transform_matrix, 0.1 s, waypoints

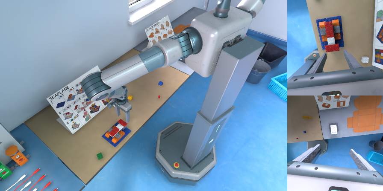R 413 -438 551, 0 0 -100, 0 -100 0, 128. L 239 494 92, 0 1 -100, 97 25 0, 73. Base. Camera -468 846 1168, 54 -40 -74, -59 -80 0
right matrix: 1.000 -0.001 -0.001 0.413 -0.001 -1.000 0.001 -0.438 -0.001 -0.001 -1.000 0.551; gripper: 0.128
left matrix: -0.254 0.967 0.002 0.239 0.967 0.254 0.006 0.494 0.005 0.003 -1.000 0.092; gripper: 0.073
base: 0.000 0.000 0.000

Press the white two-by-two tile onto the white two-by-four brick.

right matrix: 1.000 -0.001 -0.001 0.414 -0.001 -1.000 0.001 -0.438 -0.001 -0.001 -1.000 0.550
left matrix: -0.239 0.971 0.003 0.284 0.971 0.239 0.004 0.433 0.004 0.004 -1.000 0.094; gripper: 0.047
